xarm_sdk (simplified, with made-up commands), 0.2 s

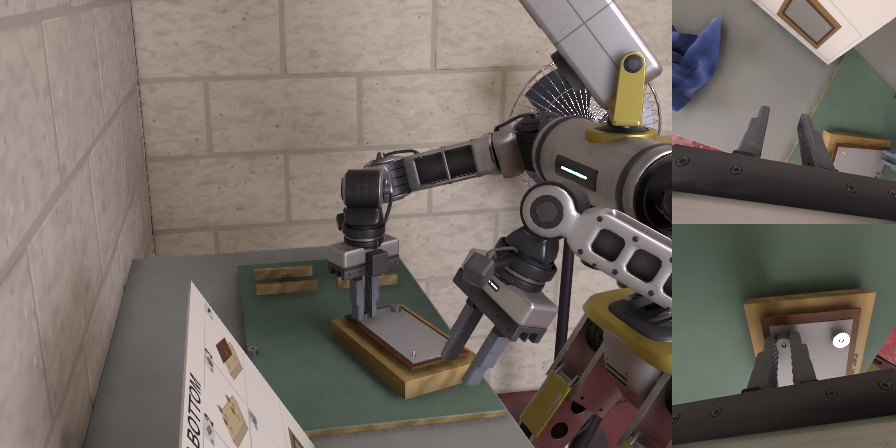R 420 -97 66, 0 0 -100, -93 -37 0, 15. L 404 281 165, 39 -17 -90, 23 -93 28, 33. Base. Camera 718 1004 585, -21 -93 -31, -97 23 -2
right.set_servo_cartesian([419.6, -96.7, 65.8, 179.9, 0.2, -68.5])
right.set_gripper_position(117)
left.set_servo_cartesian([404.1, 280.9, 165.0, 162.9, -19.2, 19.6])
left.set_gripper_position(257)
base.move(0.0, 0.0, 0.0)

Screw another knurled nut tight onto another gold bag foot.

right.set_servo_cartesian([419.6, -96.8, 65.8, 179.9, 0.2, -94.0])
right.set_gripper_position(194)
left.set_servo_cartesian([404.0, 280.7, 165.2, 162.9, -19.2, 19.6])
